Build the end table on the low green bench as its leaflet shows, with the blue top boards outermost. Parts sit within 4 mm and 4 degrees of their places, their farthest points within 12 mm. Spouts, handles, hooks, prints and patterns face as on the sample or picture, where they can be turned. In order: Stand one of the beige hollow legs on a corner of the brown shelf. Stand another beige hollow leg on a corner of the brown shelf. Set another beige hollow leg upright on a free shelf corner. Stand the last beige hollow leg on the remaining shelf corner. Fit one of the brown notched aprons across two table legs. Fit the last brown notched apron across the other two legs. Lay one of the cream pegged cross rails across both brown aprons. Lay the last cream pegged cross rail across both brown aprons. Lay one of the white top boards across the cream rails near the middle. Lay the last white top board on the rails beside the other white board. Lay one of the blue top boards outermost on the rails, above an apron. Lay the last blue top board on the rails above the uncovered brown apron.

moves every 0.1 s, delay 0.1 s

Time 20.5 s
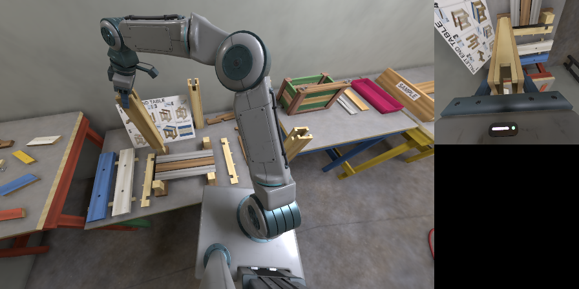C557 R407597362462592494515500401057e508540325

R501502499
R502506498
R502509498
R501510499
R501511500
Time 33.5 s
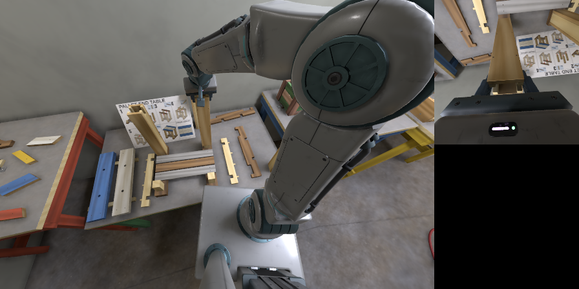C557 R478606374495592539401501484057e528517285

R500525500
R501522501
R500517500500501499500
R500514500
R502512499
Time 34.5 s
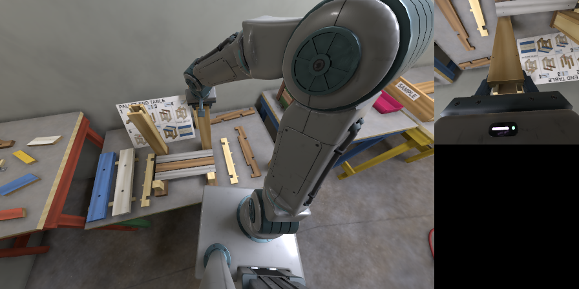C557 R478617374495592539401501484057e527519292

R501503500
R501501501500500500500
hold
R501497499
R500491498
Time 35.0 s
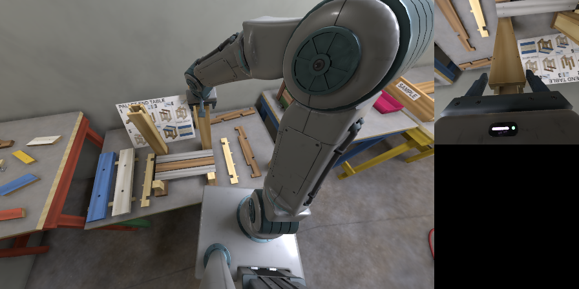C557 R478617374495592539401501484085e528519292

R500482497
R501470494
R504463492
R517466488499500500500
R533477485497501500500
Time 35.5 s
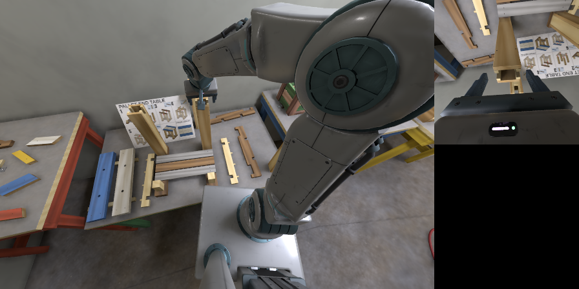C557 R479605371495592539401501484085e528517283

R546489483497501500500
R552498481497501500500
R554503481497501500500
R555504481496502500500
R555505481496502499500
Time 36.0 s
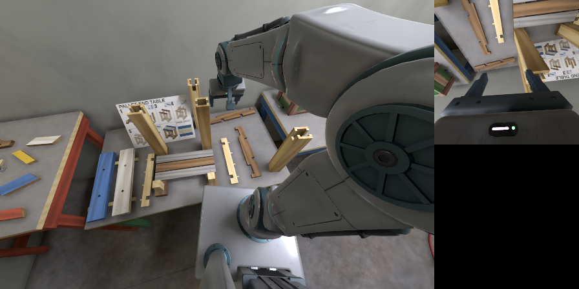C557 R504601362496594534401500486085e528515264

R555506480497501499500
R555506480497501499500
R555505480497502499503
R555505481
R555506481497501499500
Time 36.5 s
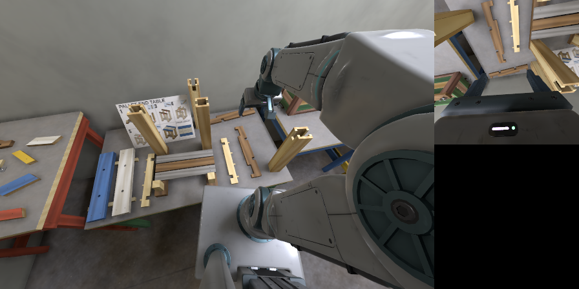C557 R532604351497596529401500489088e528516253

R555506481497501499500
R556506482497502499500
R556504482498502499500
R556504483497502499500
R553504484497501499500
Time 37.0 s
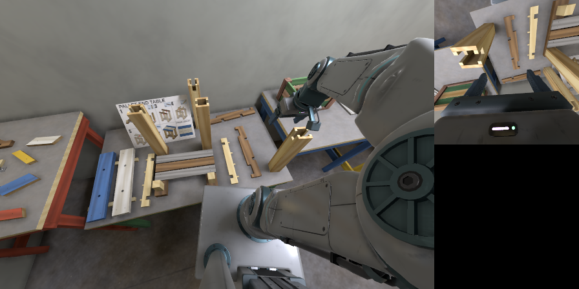C557 R560607342498597525400500491088e529516252

R549504487497501499500
R538504490497501499500
R526504494497501499500
R512503497
hold
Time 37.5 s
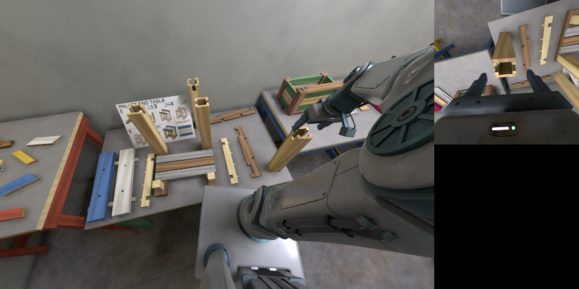C557 R579609336499598520400500493088e532515259

R500500500
hold
hold
hold
R500505501
R500512501
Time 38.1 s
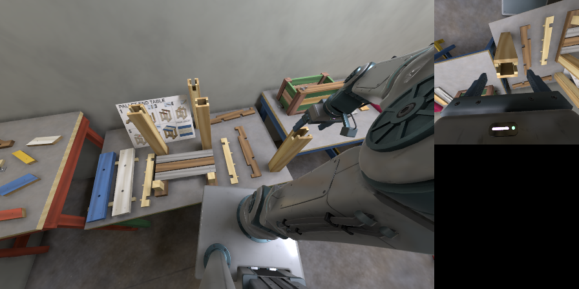C557 R579609336499598520400500493088e533515260

R500521502
R499527503
R499528503
R500525503
R501519502
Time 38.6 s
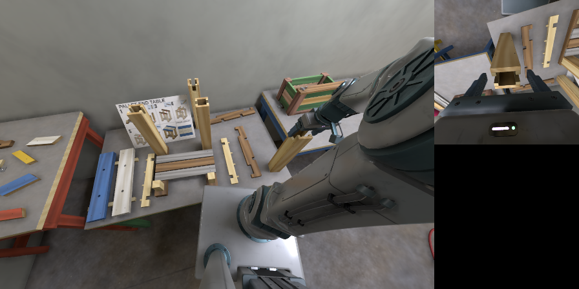C557 R579620337499598520400500493088e535515266

R500514501
R500508500
hold
hold
R500499500500500500460
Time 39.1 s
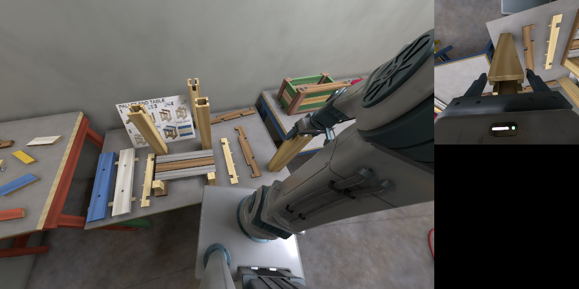C557 R579626338499598520400500493088e537515270

R500499500500500500460
R500500500500500500460
R500500500500500500490
R500499500500500500490
R500494500500500500490
R500487500
R500478501
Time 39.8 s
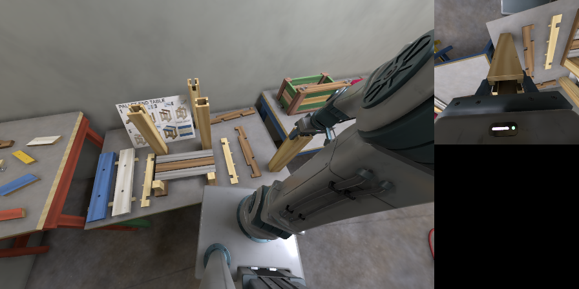C557 R579624338499598520400500493057e536515269

R500472500
R500473500
R500480499
R500490500
hold
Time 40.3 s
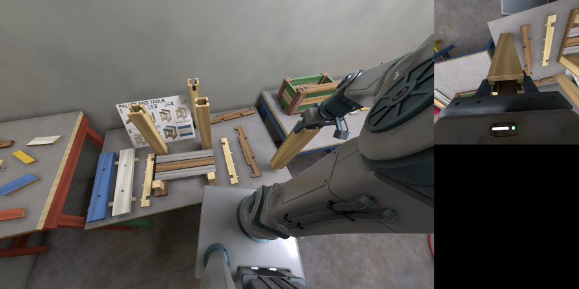C557 R579613338499598520400500493057e534515263

hold
R494497504499500500500
R486495507498500499500
R473495512496500498500
R461497515495500496500
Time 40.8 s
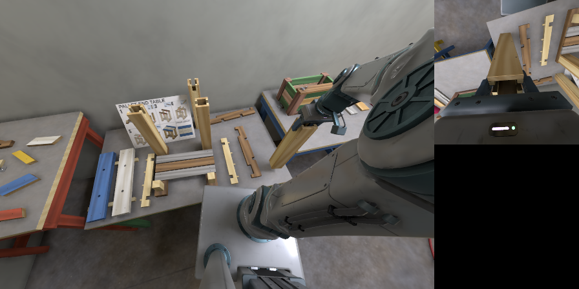C557 R574612340500599517400502493057e533515263

R452497514494501496500
R447496510494501496500
R445493505496502496500
R445491500497502496500
R445489495498501497500
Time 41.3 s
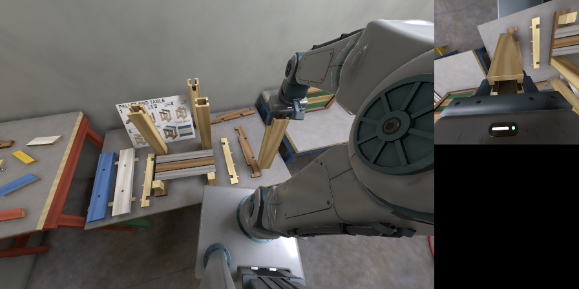C557 R550610345509599508401509495057e531515262

R446487491498501497500
R447486487
R448485484501500499500
R449484481502499500500e493503477
R450484478502498501500e493504475
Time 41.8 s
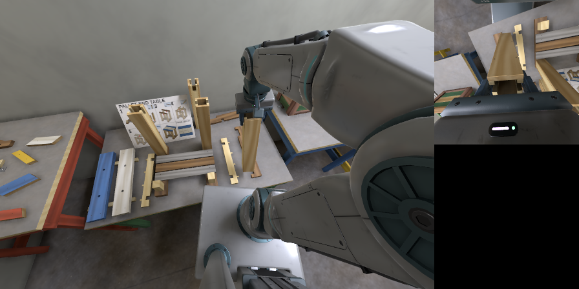C557 R523603339513599507401513496057e529516254

R451484475503498503500
R453484473504497504500
R454484470505496505500
R455485470505495506500
R459489470506494506500
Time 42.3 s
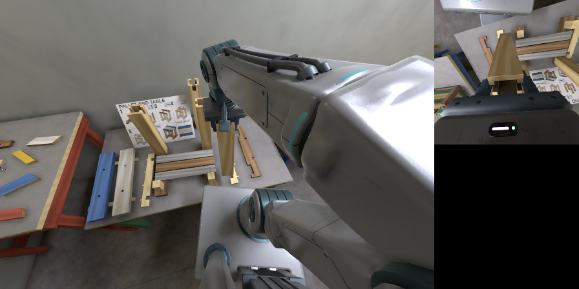C557 R499596326506599514401508492057e527519240

R465494473505493506500
R479504483503495505500
R492511494
R500509500
hold
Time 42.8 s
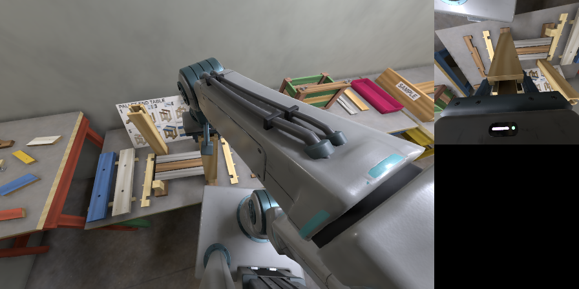C557 R487597317498598520401501485057e530523229

R500499500
hold
R500500501
R500503500
R501507500500500499500
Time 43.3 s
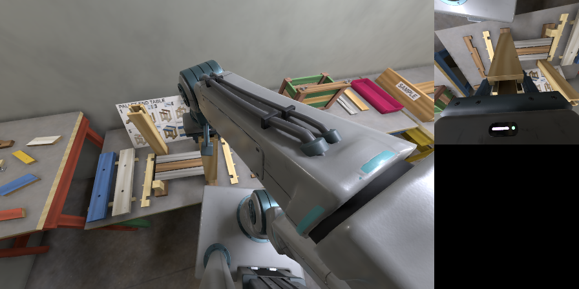C557 R487597317498598520401501485057e530522230

R500510500
R500511500
R500512500
R501512500
R501509500
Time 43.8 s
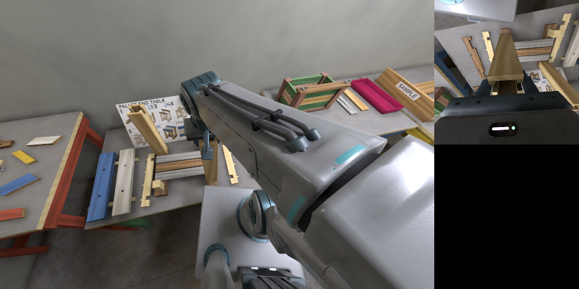C557 R487603317498598520401501485057e529522232

R501505500
hold
hold
R500508500
R500515500
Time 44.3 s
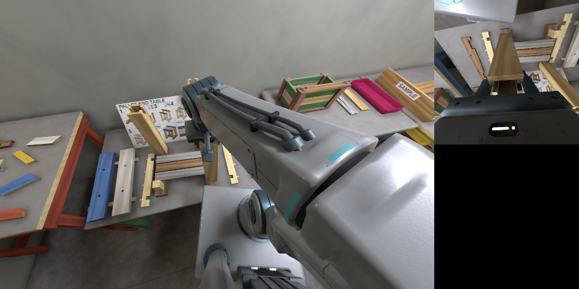C557 R487604317498598520401501485057e529521232

R500523500
R500527500
R500527500
R501523501
R501518500
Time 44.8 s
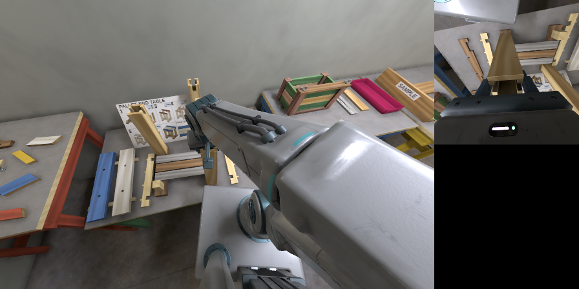C557 R487616317498598520401502485057e528519238

R500515500
R500513499
hold
hold
R500508501
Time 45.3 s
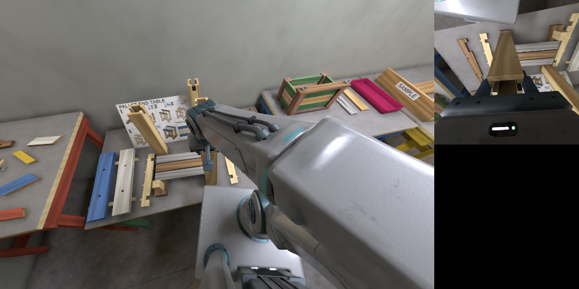C557 R486617317498598521401501484057e527519239

R500504501500500500528
R500503501
hold
hold
R500498500
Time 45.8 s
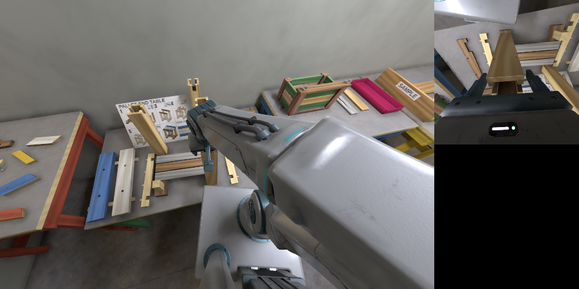C557 R487618317498598520401501484085e528519239

R500492499
R501482498
R501470496
R500462499
R497466514
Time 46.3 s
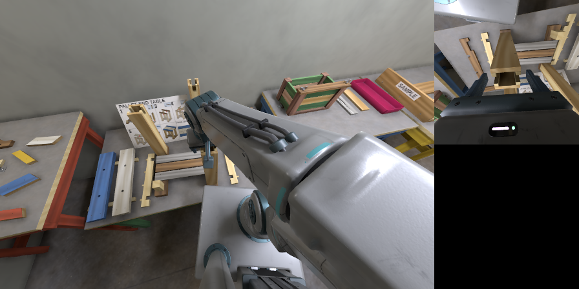C557 R487609316498598521401501484085e529521234

R494475532501499500500
R492487548
R491493555502499500500
R491497558503500500500
R490498558503500501500
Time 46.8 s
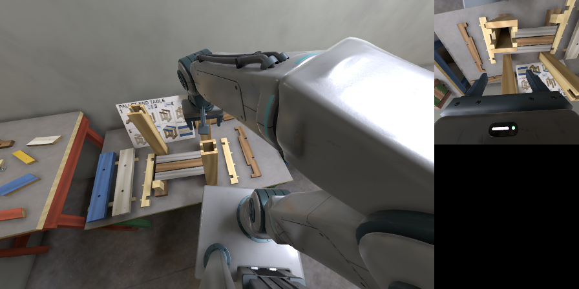C557 R483599336498597522401502483085e527517247

R489499557503500501500
R489499558504500501500
R489500558504500500500
R489501557504500500503
R488502557504500501500
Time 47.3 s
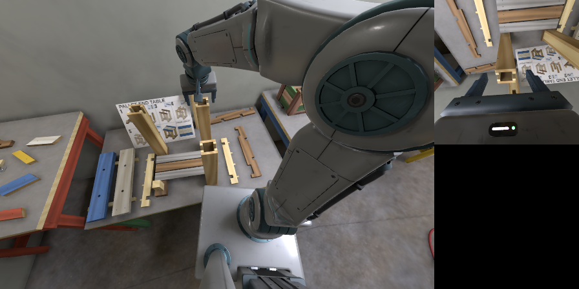C557 R478599365497596527401502483085e528516278

R488503557504500501500
R487505556504500501500
R486507556504500500500
R485508555504500501500
R484510554504500501500
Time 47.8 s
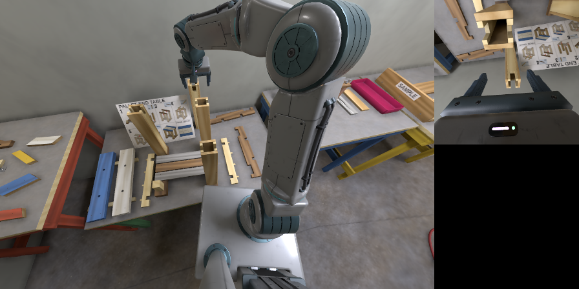C557 R471601394497594533401502483088e527524305

R484513551504500501500e489528544
R484515546503500501500
R488514534503500501500
R491511522503500501500
R495505509
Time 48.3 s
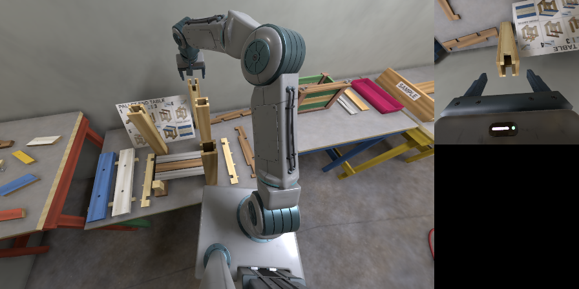C557 R464608417495593537401501484088e521537326

R498502503
R500500500
hold
R500501500
R500508501
R499518503500499500500
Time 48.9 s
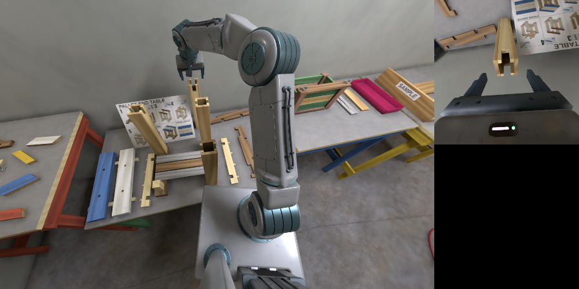C557 R464609419495592538401501484088e520539328

R499528505
R499533506501499500500
R499529505
R499522504
R500511502
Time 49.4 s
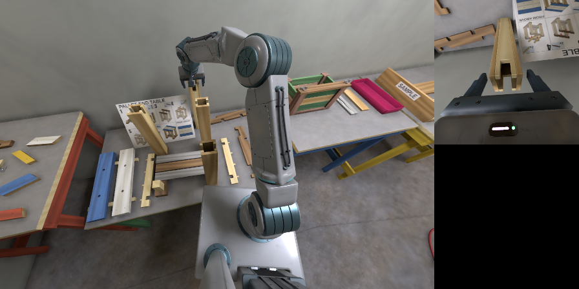C557 R463623421494592539402501482088e519543332

R500504500
hold
R500500500500500500460
R500500500500500500460
R500500500500500500460
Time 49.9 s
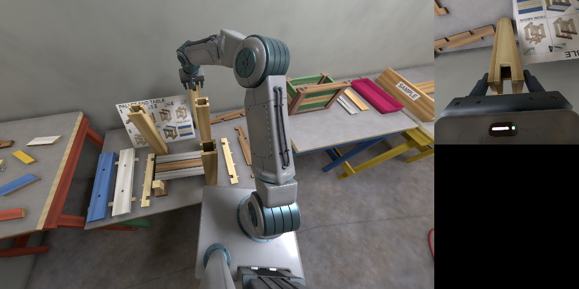C557 R463625421494592539402501482057e518544333

R500499500500500500490
R500498500500500500490
R500493500500500500490
R500486499
R500477500
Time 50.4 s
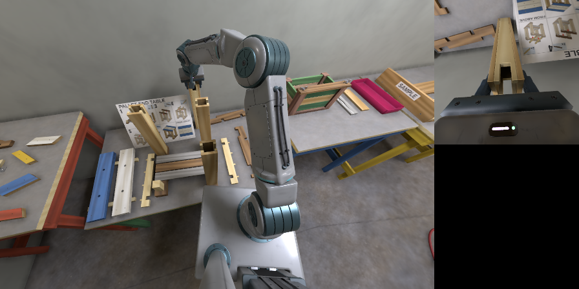C557 R463624421494592539402501482057e518543332

R501472499
R501473500
R500480499
R500489500
hold
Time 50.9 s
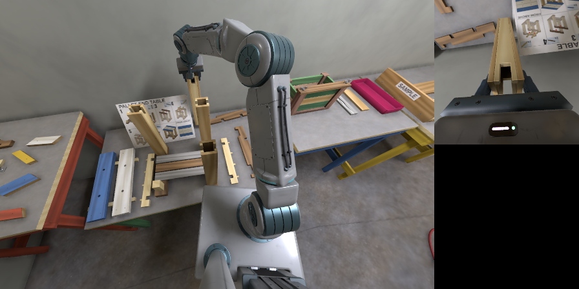C557 R463613421494592539402501482057e519541330

hold
hold
R501491499500499500500
R501481497500497499500
R502469490502493498500
R501463483504488496500
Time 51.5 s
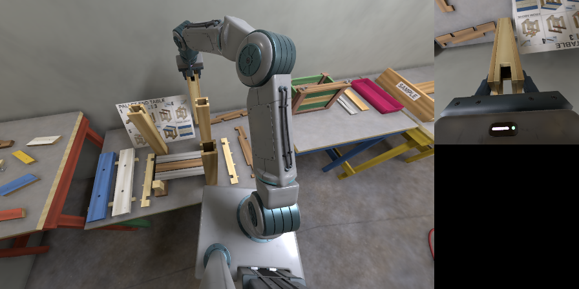C557 R463608420494592539402502480057e520539327

R500465476505484495500
R498472473504482494500e513481477
R495479471503481494500
R493483469503480495500
R489486467502480496500
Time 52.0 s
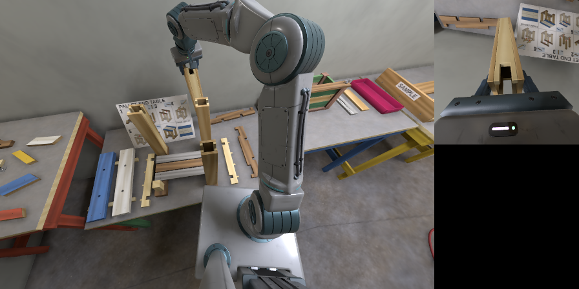C557 R462594409491590543411513455057e524531318

R487488466502480496500
R483490465501480496500
R480492462500480497500
R477493459499481498500
R474494456499480498500
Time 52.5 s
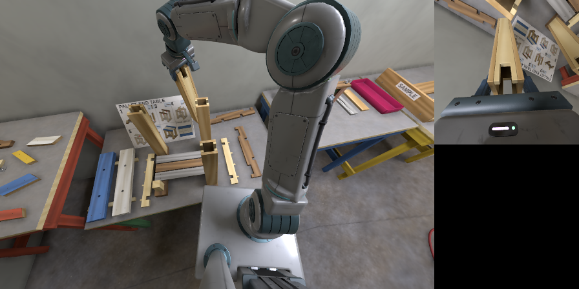C557 R455589392482590540434519427057e527524307

R471495452499480498500
R469495449498481499500
R469497447496482500500
R469497447496483501500e499498494
R471498447496485501500
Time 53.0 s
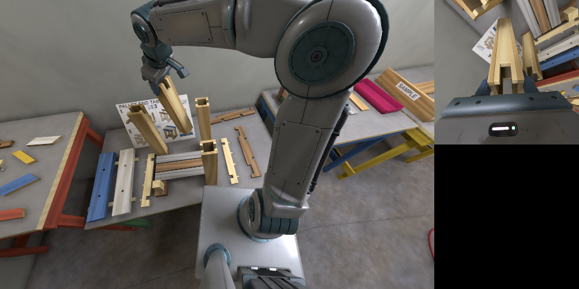C557 R440587367472592528462517409057e527521299

R472498446496486501500
R474499444495487501500
R475500444495488501500
R477500443496488501500
R479501443496489501500
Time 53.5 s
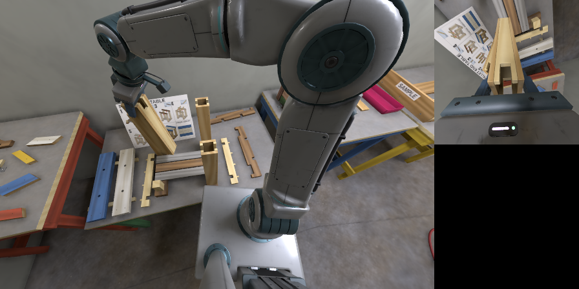C557 R424587336465593511488507401057e525520295

R482503442496489502500
R486507443496488502500
R490512451498486501500
R494516463499486500500e497503510
R497518480499491500500e497504514
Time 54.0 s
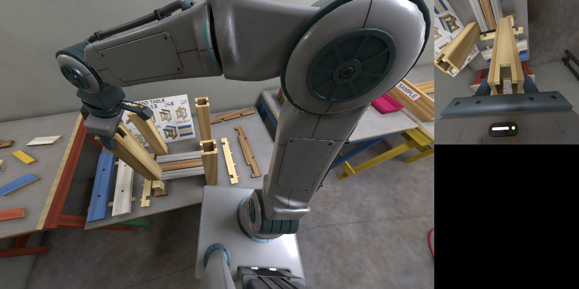C557 R417590311461592499507502400057e524519292

R500516493499496500500e498504511
R501510499e498502505
Re499501501
hold
hold
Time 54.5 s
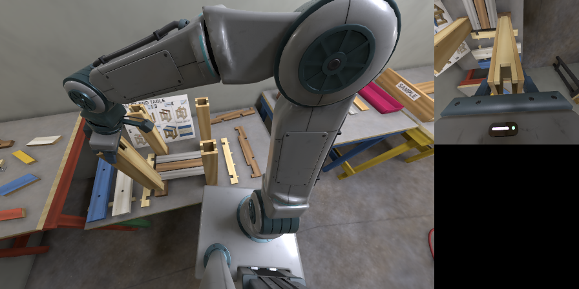C557 R416597305462592495516501401057e523520296

hold
R501503500
R501507500
R501510500
R501510500
R501511500
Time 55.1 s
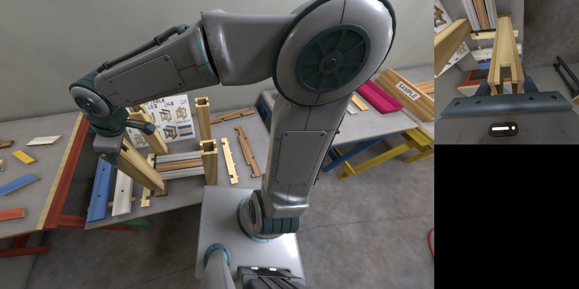C557 R416600305462592495516501401057e523520296

R501511500
R500508500
R500504500
hold
hold
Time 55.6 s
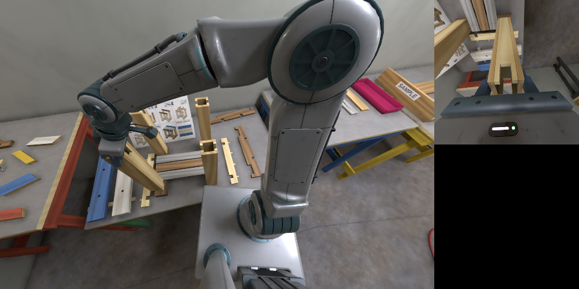C557 R416604305461592495516501401057e522521298

R500507500
R500514500
R500523500
R500527501
R500526500
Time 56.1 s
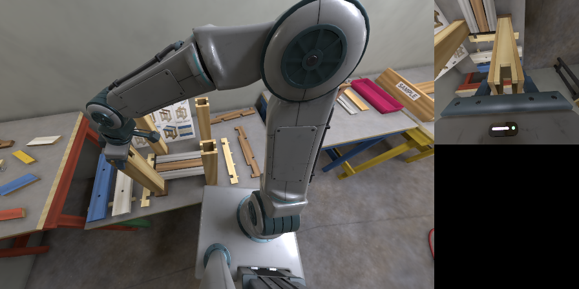C557 R416610305461592495516501401057e520522300

R500521500
R500517500
R500514500
hold
R500512501
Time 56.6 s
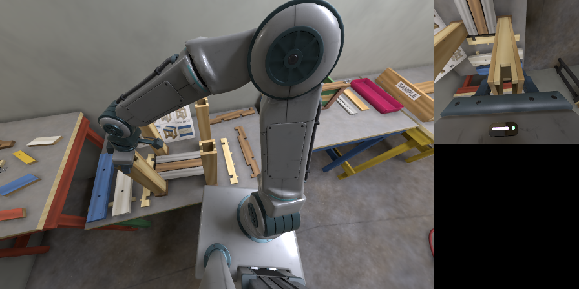C557 R416617305461592495516501401057e516524303

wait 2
R500507501
R500504501500500500528
R500503501
R499501500500500500500
hold
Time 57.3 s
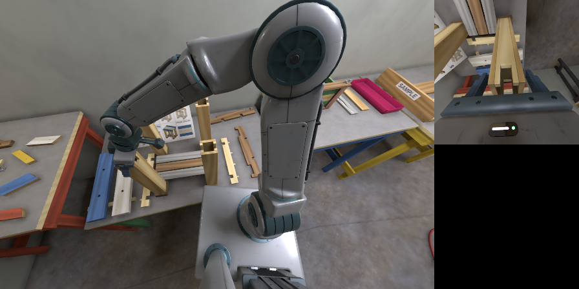C557 R417618305461592494516501401085e517524302

R500497500
R502491501
R504482501
R507469501
R509461503
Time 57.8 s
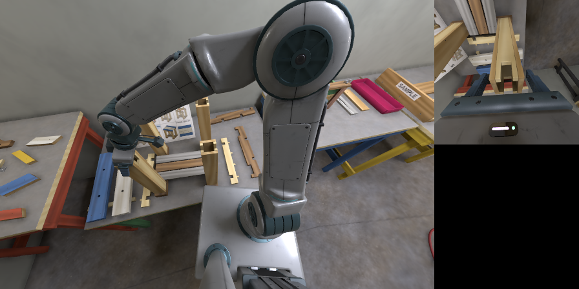C557 R417614305461592494516501401085e519523301

R518462513500499498500
R528469525500498495500
R536478536499498494500
R539483540500498493500e520500504
R540486542500498493500e519502508
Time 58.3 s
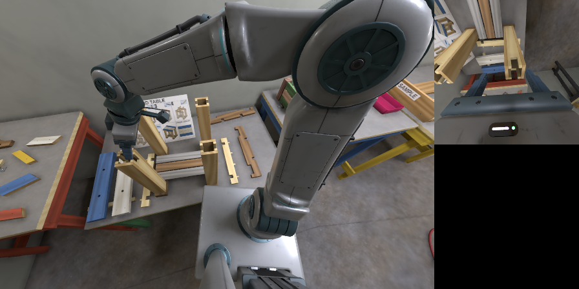C557 R428598314466594494518500402085e529519294

R540488543500498494500
R540490544500498494500
R540491544501498494500
R540494545501498494500
R539497545501498494500
